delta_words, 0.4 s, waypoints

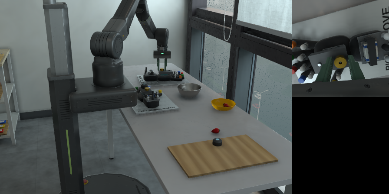R 102 550 1977, 0 100 0, -100 0 1, 32. Base. Camera 637, 0 35 94, 100 0 0

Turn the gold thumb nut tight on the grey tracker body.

R right 0 ccw 55 B500500500
